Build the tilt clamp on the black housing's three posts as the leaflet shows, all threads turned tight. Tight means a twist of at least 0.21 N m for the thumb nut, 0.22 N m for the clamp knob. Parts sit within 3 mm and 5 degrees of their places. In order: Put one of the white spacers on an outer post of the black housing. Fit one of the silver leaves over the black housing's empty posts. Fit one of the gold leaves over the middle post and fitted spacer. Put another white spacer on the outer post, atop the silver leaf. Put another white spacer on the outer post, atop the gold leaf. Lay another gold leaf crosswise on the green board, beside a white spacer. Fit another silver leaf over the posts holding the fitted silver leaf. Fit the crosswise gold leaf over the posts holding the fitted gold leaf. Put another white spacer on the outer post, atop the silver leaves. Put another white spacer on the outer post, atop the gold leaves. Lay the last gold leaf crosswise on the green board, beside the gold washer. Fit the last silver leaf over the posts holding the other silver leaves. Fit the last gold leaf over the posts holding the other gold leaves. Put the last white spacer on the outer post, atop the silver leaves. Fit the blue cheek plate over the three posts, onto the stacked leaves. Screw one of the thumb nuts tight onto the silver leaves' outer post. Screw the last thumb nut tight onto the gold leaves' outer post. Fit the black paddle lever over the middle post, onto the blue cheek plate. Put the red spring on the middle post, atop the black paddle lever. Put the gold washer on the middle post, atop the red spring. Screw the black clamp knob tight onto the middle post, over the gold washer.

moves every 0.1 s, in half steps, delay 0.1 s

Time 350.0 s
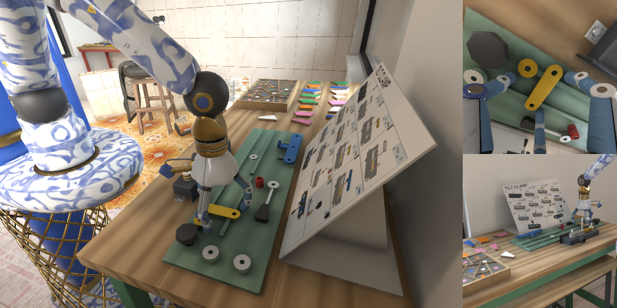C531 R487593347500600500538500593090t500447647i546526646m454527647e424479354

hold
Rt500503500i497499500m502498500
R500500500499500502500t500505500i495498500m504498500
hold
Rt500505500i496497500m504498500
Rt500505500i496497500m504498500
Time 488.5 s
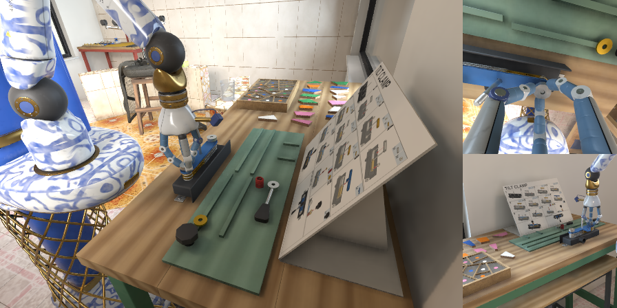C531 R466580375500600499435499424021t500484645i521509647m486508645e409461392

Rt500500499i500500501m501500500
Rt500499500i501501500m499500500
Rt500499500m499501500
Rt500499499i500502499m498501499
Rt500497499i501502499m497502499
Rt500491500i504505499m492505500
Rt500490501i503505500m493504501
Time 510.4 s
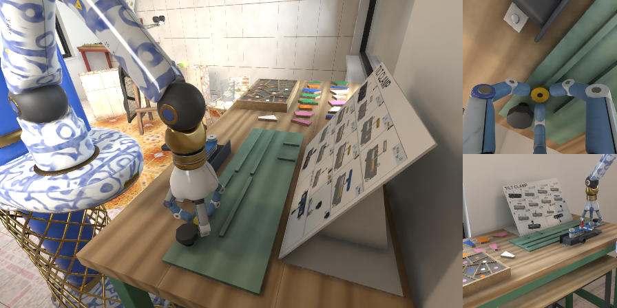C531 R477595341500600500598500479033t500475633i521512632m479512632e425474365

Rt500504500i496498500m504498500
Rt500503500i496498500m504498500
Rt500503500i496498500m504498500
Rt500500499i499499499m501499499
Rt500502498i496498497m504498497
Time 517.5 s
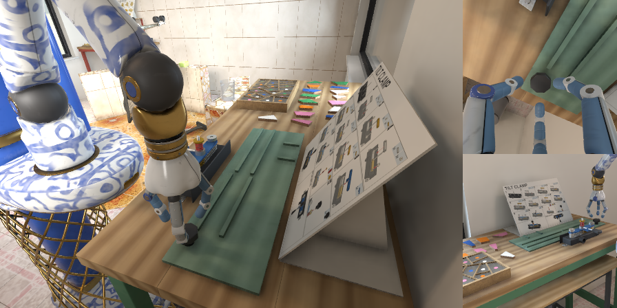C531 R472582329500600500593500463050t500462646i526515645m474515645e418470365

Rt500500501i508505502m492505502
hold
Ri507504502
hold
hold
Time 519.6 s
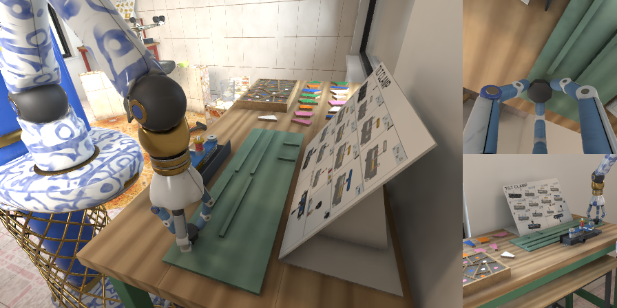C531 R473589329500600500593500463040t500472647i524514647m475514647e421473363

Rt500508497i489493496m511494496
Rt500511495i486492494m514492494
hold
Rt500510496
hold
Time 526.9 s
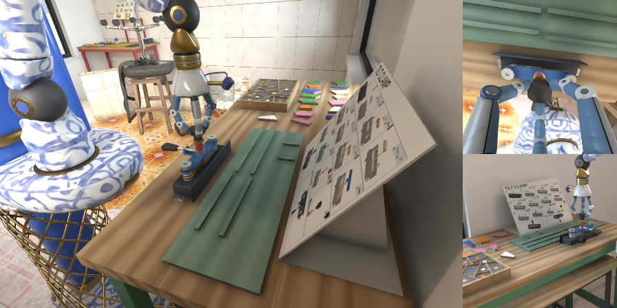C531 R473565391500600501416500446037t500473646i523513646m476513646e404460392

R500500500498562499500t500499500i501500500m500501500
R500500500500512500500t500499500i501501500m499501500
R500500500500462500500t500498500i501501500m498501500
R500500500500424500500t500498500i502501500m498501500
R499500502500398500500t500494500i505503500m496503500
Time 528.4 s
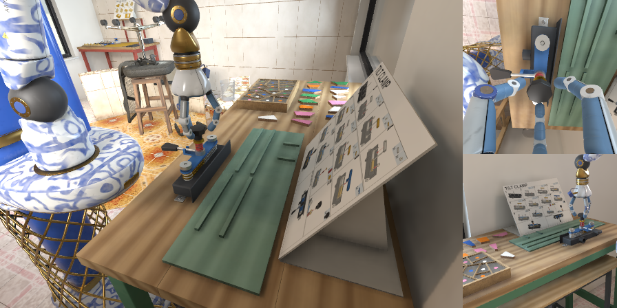C531 R473565391500600500581500442053t500465646i530517647m470517646e404460389

R500500500500388500500
R500500500500386500500
R500500500500388500500
R500500500499386502500
R498500499499386502500
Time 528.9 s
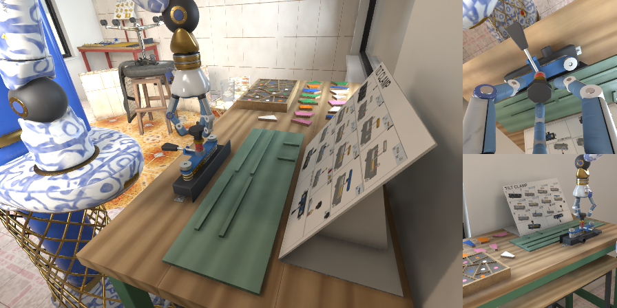C531 R474565391500600500595500532053t500465646i530517647m470517646e404460388

R500500500502388501500
R500498500502388501500
R500498500500388500500
R500500500500388500500
R500500500500386500500
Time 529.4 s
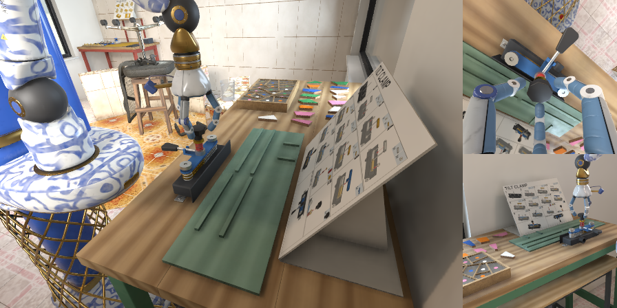C531 R473564391500600500518500598053t500465646i530517647m470517646e404460387

R501500498500386500500e501502485
R500500500500388500500
R500500500500388500500
R500500500500390500500t500502500i498498500m502499500
R500500500500410500500t500504500i496497500m504498500
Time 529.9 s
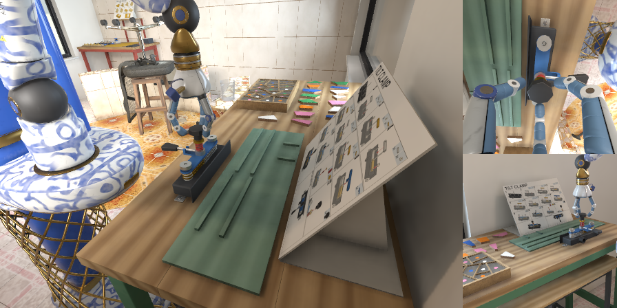C531 R474565391500600500423500564053t500465646i530517647m470517646e404460384

R498498499500436500500
R498498499500466500500t500504500i496498500m504498500
R500500500t500504500i496498500m504498500
Rt500504500i496498500m504498500
Rt500504500i496498500m504498500
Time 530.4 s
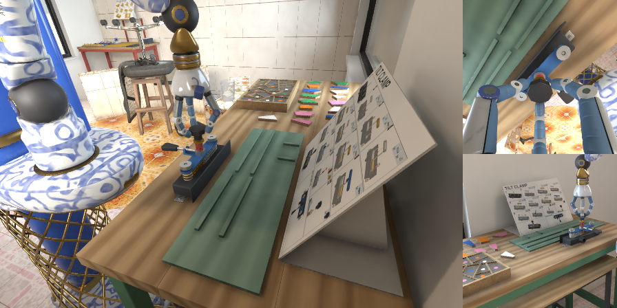C531 R473565391500600500402500518042t500471646i525514647m474515646e404460382

R500500500500504500500t500500501i499499500m501500500
R500500500500524500500t500503499i494496498m506497498
R500500500500548500500t500508497i488493495m511493495
R500500500500578500500t500511496i485493494m514491494
R500500500500600500500t500510496m513491494
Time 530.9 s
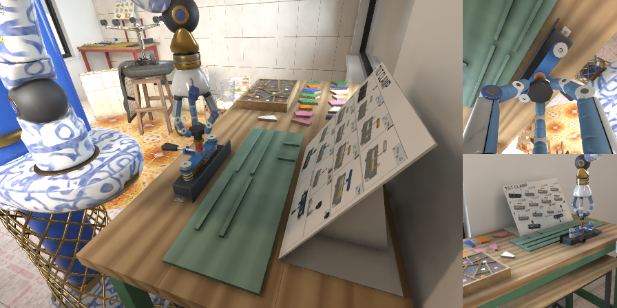C531 R473565391500600500407500536039t500473646i524513647m477514646e404460383

R500498500500610500500i485494494
R500498500500612500500m512492495
R500500500500614500500
R500498500498612499500
R500498500498612499500
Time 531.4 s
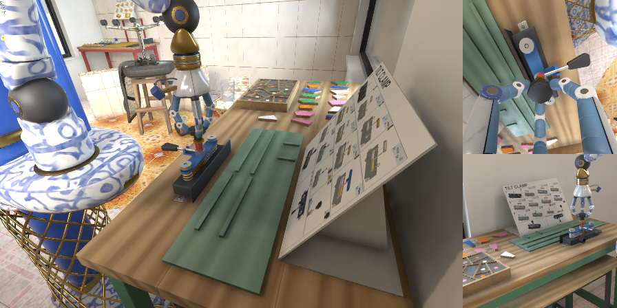C531 R473565391500600500491500600037t500473646i523513646m477514646e404460386

R500500500500612500500
R500498500500614500500
R500498500500614500500
R500498500498612499500
R500498500498612499500
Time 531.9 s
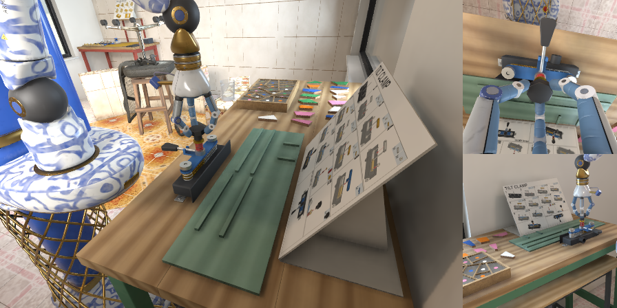C531 R473565391500600500576500565037t500473646i523513646m477514646e404460387

R500498500500612500500
R500498500501614498500
R500500500498612499500
R500498500498614499500
R500498500500614500500
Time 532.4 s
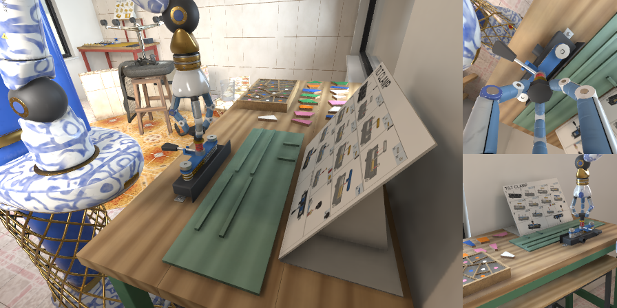C531 R473565391500600500594500466037t500473646i523513646m477514646e404460389

R500500500500614500500
R500500500500612500500
R500498500498612499500
R500498500498612499500m512491494
R500498500498614499500
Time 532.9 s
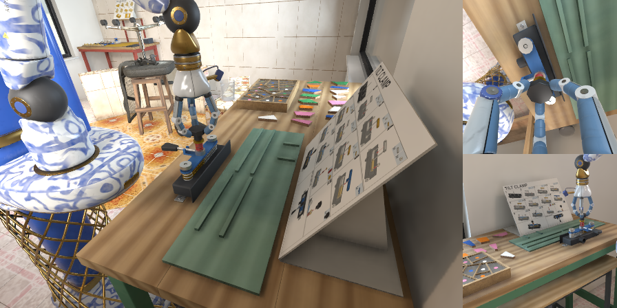C531 R473565391499600500517500401037t500473646i523513646m476514646e404460390

R500498500501614498500
R500498500501614498500
R500498500498614499500
R499498502498608499500t500507497i490495496m510494496
R499498502500588500500t500502499i496498499m503498499
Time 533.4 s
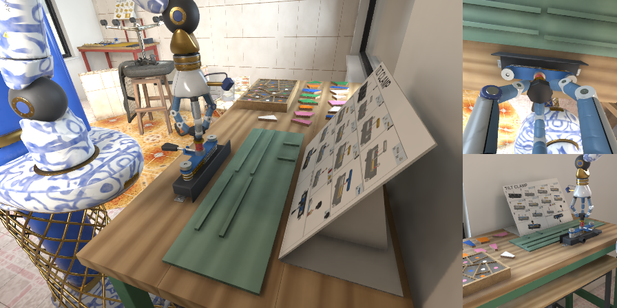C531 R473565391500600500421500438037t500473646i523513646m476513646e404460392

R499498502500560500500t500499500i501500500m499500500
R500500500500512500500t500499500i501501500m498500500
R500500500500464500500t500498500m498500500
R500500500500424500500t500498500i501501500m498501500
R500500500500398500500t500494500i505503500m496503500
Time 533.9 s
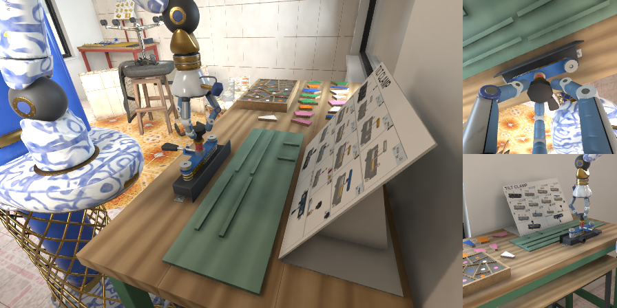C531 R473565391500600500406500466042t500471646i525515647m474514646e404460392

R500498500500388500500i506503499m496503500
R500498500502388501500i504502499
R500500500501388503500i502501500
R500500500500388500500m499501500
R500500500500388500500
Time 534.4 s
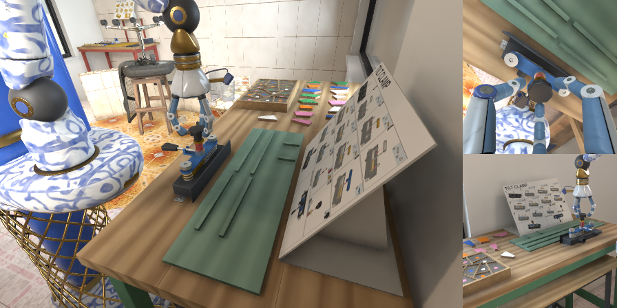C531 R473565391500600500489500401053t500466646i530517646m470517647e404460391

R498500499500388500500
R500500500502386501500
R501500498502388501500
R501500498500386500500
R500500500500386500500
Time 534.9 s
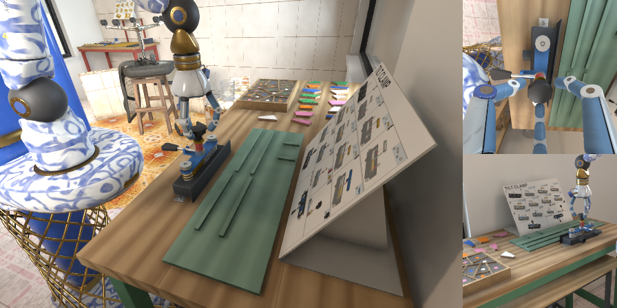C531 R473565391500600500574500433053t500466646i530518647m470517647e404460389

R500498500499386502500
R500498500499388502500
R500500500502388501500
R500500500502388501500
R500500500500386500500
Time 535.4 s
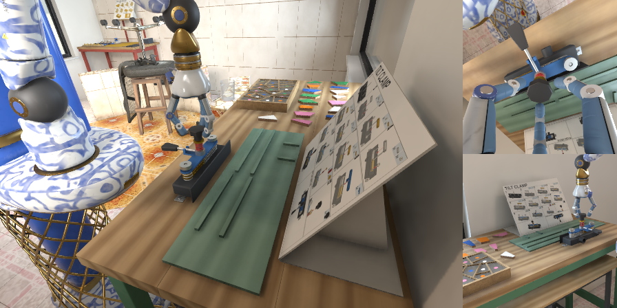C531 R473565391500600500595500532053t500466646i530518647m470517647e404460388

R500500500500388500500
R500500500500386500500
R500500500500388500500
R500500500500386500500e501502485
R500498500499388502500
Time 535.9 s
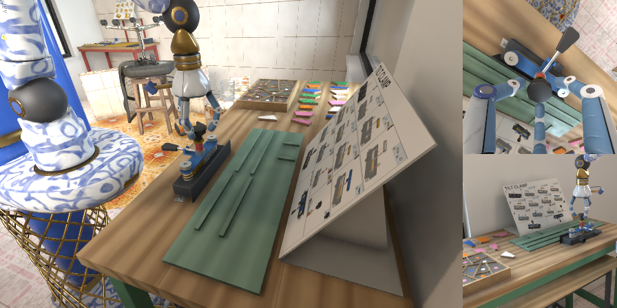C531 R474565391500600500518500598053t500466646i530518647m470517647e404460387

R501498498499386502500
R500500500502388501500
R498500499502386501500
R498500499500392500500t500502500i497499500m502499500
R500500500500410500500t500504501i496497500m504498500
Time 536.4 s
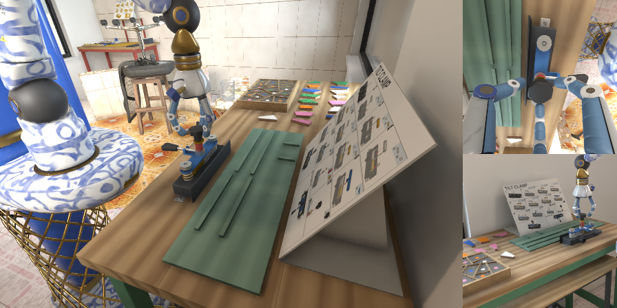C531 R473565391500600500423500564053t500466646i530518647m470517647e404460383

R500500500500436500500i496497500
R500500500500466500500t500504500i496497500m504498500
Rt500506500i495498500m504497500
Rt500506500i495498500m504497500
R500498500500500500500t500505500i499500500m504497500
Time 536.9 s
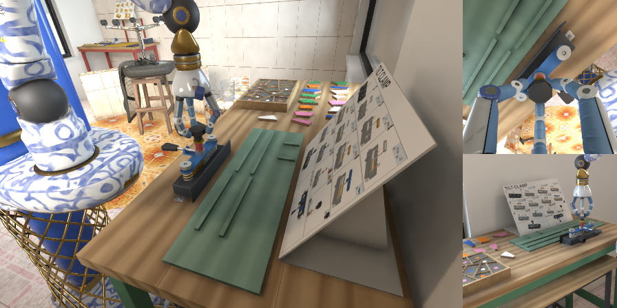C531 R473565391500600500402500518042t500471647i525514647m474515647e404460382

Rt500502499i498499499m501499499
R500500500500504500500t500506497i492495497m507496497
R500500500500524500500t500510496i487492495m511494495
R500500500500548500500t500509497i489493496m510494496
R500498500501578498500i489494496
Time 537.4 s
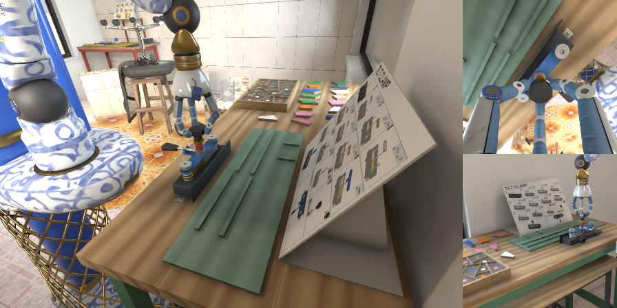C531 R473565391500600500405500530038t500473646i524513647m477514646e404460382

R500498500501602498500i489495496
R499500502500610500500t500509497i487494495m510493496
R500500500500614500500t500510496i486493494m511493495
R500498500500614500500t500512496i485493494m512492495
R499498502500612500500
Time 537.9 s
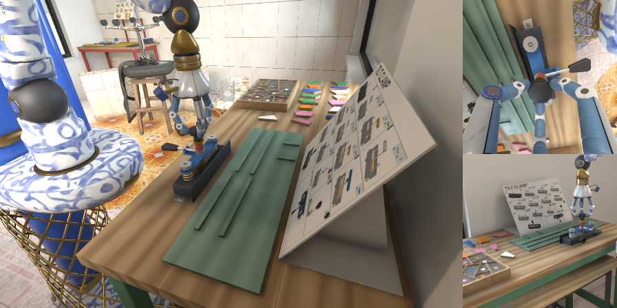C531 R473565391500600500480500598037t500473647i524513646m477513646e404460385

R499498502500614500500
R499498502500614500500
R500500500500612500500
R500498500498612499500
R501498503498614499500
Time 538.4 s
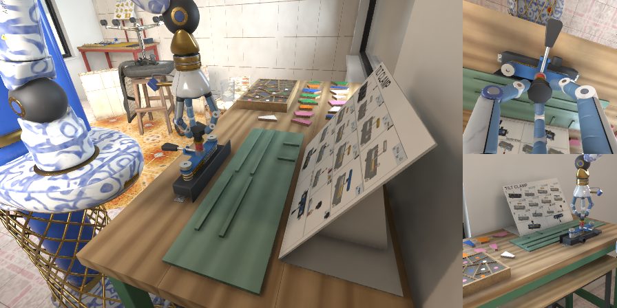C531 R473565391500600500568500573037t500473647i523513646m477513646e404460387

R502500501500614500500
R500500500501612498500
R500498500500612500500
R500498500500614500500
R502500501500612500500
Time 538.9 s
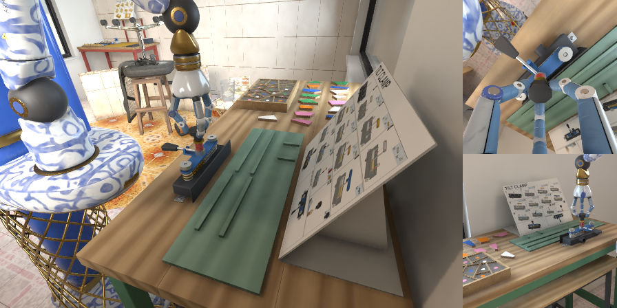C531 R473565391499600500597501476037t500474647i523513646m476513646e404460388

R500498500498612499500
R500498500498614499500m514493494
R500500500498614499500
R500500500500614500500
R500498500500614500500
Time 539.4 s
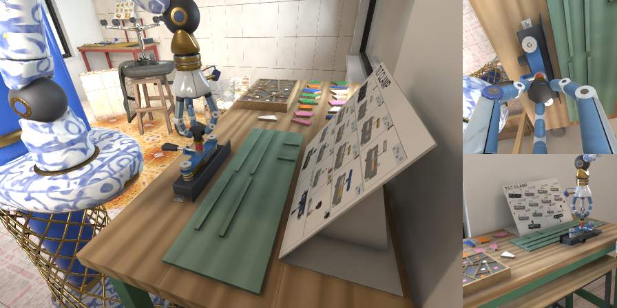C531 R473565391500600500527500404037t500474647i523513646m476513646e404460390

R500498500498614499500
R500500500498614499500
R500500500498612499500
R500498500500612500500
R500498500500608500500t500508497i489494496m510494496
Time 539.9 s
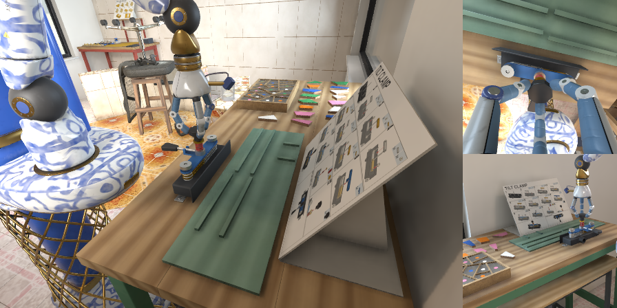C531 R474565391500600500422500438037t500474647i523514646m477514646e404460392

R498500499498588499500t500503499i496498499m503498499
R499500502498562499500t500499500i501500500m499500500
R500498500500512500500t500499500i501501500m499501500
R500500500500464500500t500498500i501501500m498501500
R500500500500424500500t500498500i501501500m498501500
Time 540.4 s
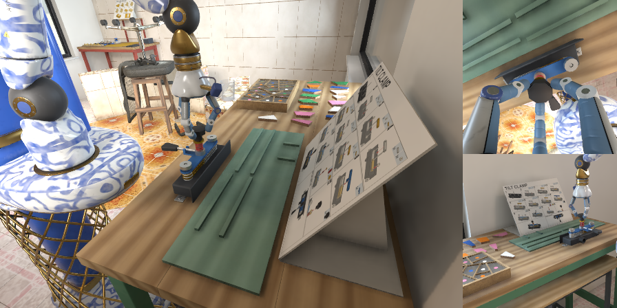C531 R474565391500600500404500471041t500472647i525515647m475515647e404460392

R498500499502398501500t500494500i505503500m495503500
R500500500502388501500t500494500i506503500
R500500500500388500500i504502500
R500498500500388500500
R500498500500386500500
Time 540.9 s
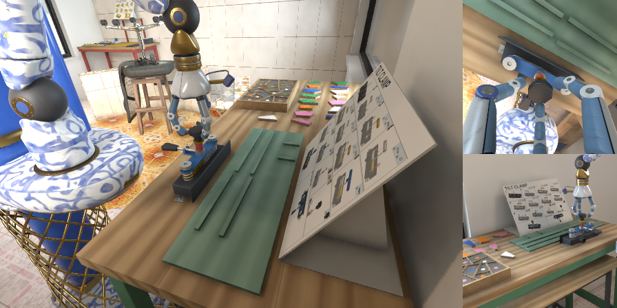C531 R473565392500600500479500402053t500466647i531518647m470518647e404460391

R500500500500388500500
R500500500500388500500
R500500500502388501500
R499500497501388503500
R500500500500388500500
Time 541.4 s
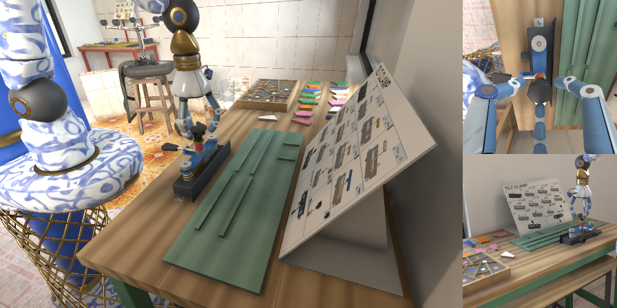C531 R473565392500600500568500426054t500465647i531517647m470518647e404460390

R500500500500388500500
R500500500500388500500
R500500500500388500500
R500500500500386500500
R500498500499386502500
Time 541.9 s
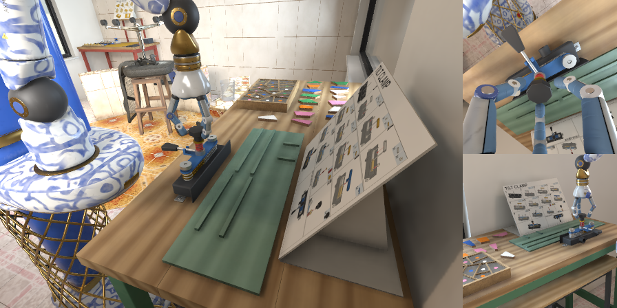C531 R473565391500600500598500522054t500465647i531517647m470518647e404460388

R500498500499386502500
R500500500502388501500
R500500500502388501500
R500500500500386500500
R500500500500390500500e501500485
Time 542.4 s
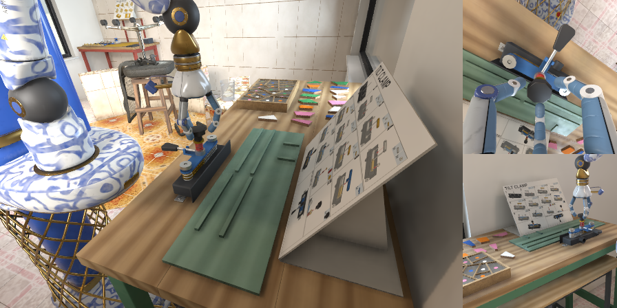C531 R473565391500600500527500596054t500465647i531517647m470518647e404460387

R500500500500390500500
R501498498500388500500
R500500500500388500500
R500500500500388500500
R500500500500392500500t500504500i497498500m502498500
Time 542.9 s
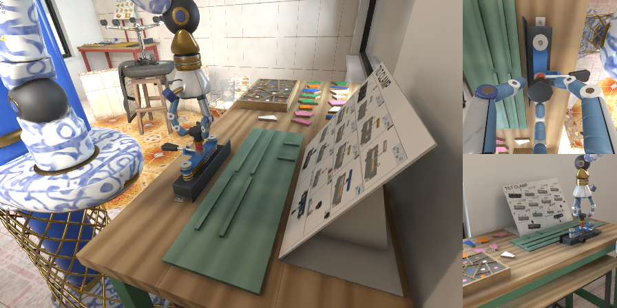C531 R474565391500600500430500571054t500465647i531517647m470518647e404460384

R498500499500410500500t500506500i495497500m504497500
R498500499500436500500i495497500m504497500
R500498500500466500500t500506500i495497500m504498500
Rt500506500i495497500m505498500
R500500500500498500500t500506500i495497500m505498500
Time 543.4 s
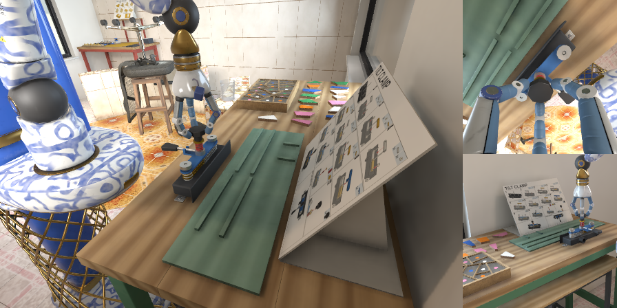C531 R473565392500600500402500518042t500472647i525515647m474515647e404460382

Rt500500499i499500499m504497500
Rt500505498i495497498m503498499
R500500500500504500500t500509496i490494495m508495496
R500500500500524500500t500511496i488492495m510495495
R500500500500550500500
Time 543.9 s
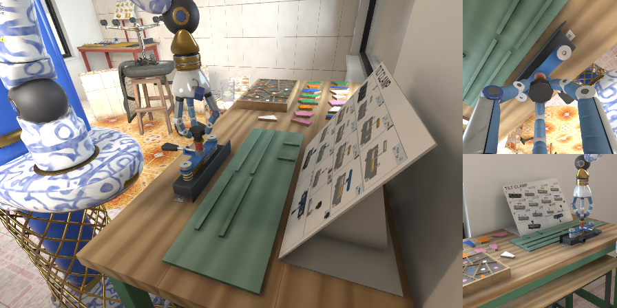C531 R473565391500600500402500521038t500474647i524514647m477514647e404460382

R500500500500578500500t500510497m509494497
R500500500500602500500i488494496m508494497
R498500499500610500500t500511496i487493495m509493496
R498500499500614500500t500512496i485492494m511492495
R499500502500612500500t500513495i484491493m513491494
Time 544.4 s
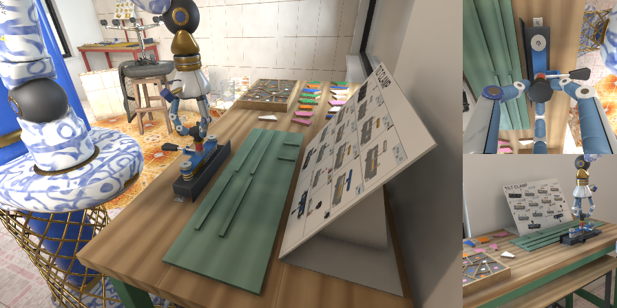C531 R473565391500600500460500592037t500474647i524514647m477514646e404460385

R499500502500612500500m513492494
R499500502500614500500i485491494
R499500502500614500500
R499500502500612500500
R499500502500614500500
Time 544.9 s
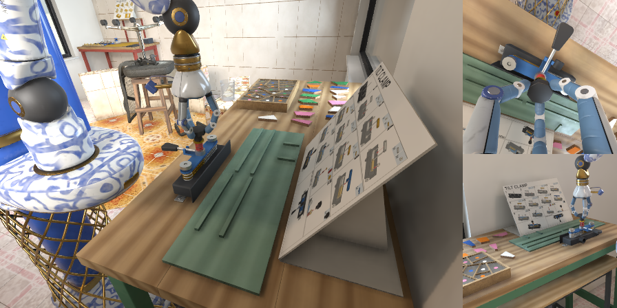C531 R473565391500600500552500585037t500474647i523513647m477513646e404460386

R499500502500612500500
R499500502500614500500
R501500503500614500500
R502500501498612499500
R500500500498612499500
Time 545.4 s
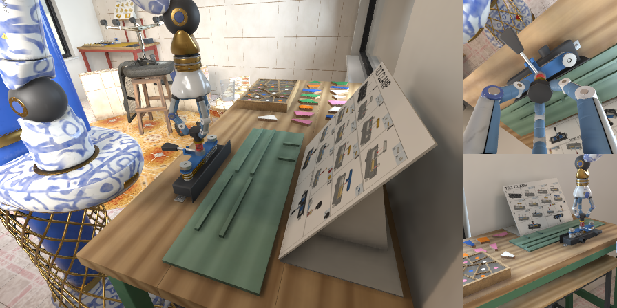C531 R473565391500600500600501496037t500474647i523514647m476513646e404460388

R500500500500612500500
R502500501500612500500
R502500501498612499500
R500500500498612499500
R500500500498612499500i487490494m514492494
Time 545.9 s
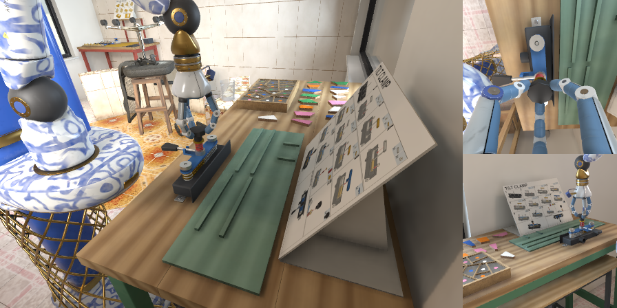C531 R473565391499600500546500411037t500474647i523514647m476513646e404460390

R500500500500612500500
R500500500500612500500
R500500500498612499500
R500500500498614499500
R500500500500614500500
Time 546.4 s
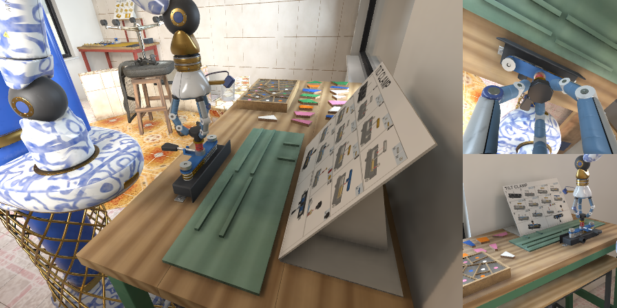C531 R473565391500600500445500417037t500474647i524514647m477514646e404460391

R500500500500608500500t500510497i489493496m510493496
R500500500500588500500t500503499i496498499m503498499
R500500500500562500500t500499500i500501500m499500500
R500500500499512502500t500499500i501501500m499501500
R500500500499464502500t500498500i501501500m498501500
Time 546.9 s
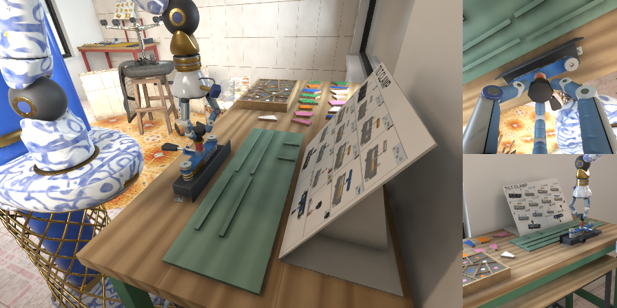C531 R473565391500600501402500478040t500473647i525514647m476514646e404460392

R500500500500424500500t500498500i502501500m498501500
R500500500500400500500t500494500i505502500m495503500
R500498500500392500500t500493500m495503500
R500498500502388501500t500495500m496502500
R500500500502388501500
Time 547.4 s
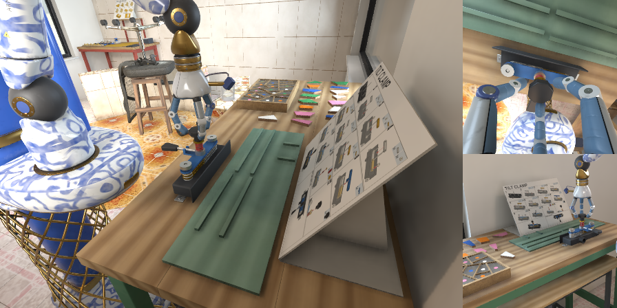C531 R473565392500600500448500415052t500466647i529517647m471517647e404460392

R500500500500390500500
R500500500500388500500
R500500500502390501500
R501500498502390501500
R500500500500390500500
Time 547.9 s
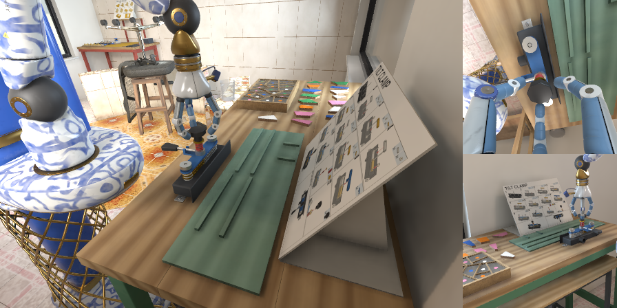C531 R473565392500600500548500412054t500465647i530517647m470518647e404460390

R498500499500390500500
R498500499502388501500
R500500500502388501500
R500498500500390500500
R500498500500392500500
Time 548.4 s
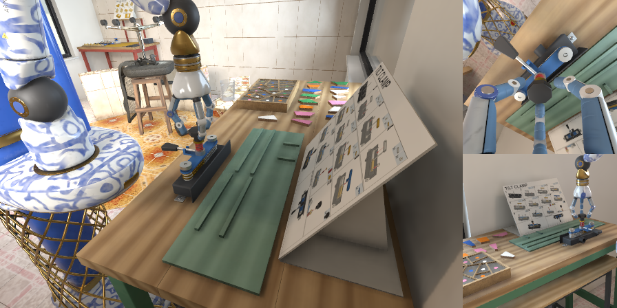C531 R473566391500600500600500496054t500465647i530517647m470518647e404460389

R500500500500390500500
R500500500500390500500
R500500500499390502500
R500500500499388502500
R500500500502388501500
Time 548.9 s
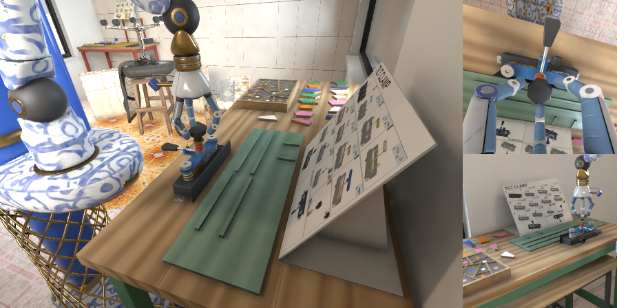C531 R473565391500600500554500584054t500465647i530517647m470518647e404460387

R500498500502388501500
R500500500500388500500e499502485
R500500500500388500500
R501500498500390500500
R500500500500390500500
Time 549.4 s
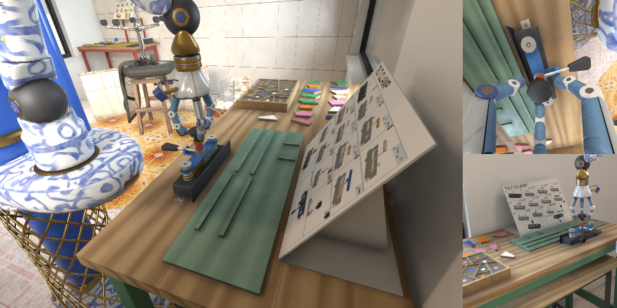C531 R473565391500600500445500584054t500465647i530517647m470518647e404460384

R500500500502392501500t500504499i496498499m502498500
R500500500502412501500t500506499i494497499m504497500
R500498500500436500500t500506500
R500498500500466500500t500505500i496498500m504498500
R500500500500490500500t500504500i496498500m504498500
